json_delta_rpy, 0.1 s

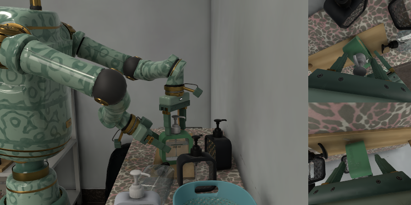R 477 3 831, 78 25 -58, -28 96 4, 88. L 519 12 883, 1 0 -100, -60 -80 -1, 70. Base. Camera 553 -1241 1260, -8 97 -22, 100 8 -3

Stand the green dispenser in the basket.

{"right": {"position": {"x": -5.7, "y": -1.2, "z": 8.2}}, "left": {"position": {"x": -0.2, "y": -0.2, "z": 11.2}}}
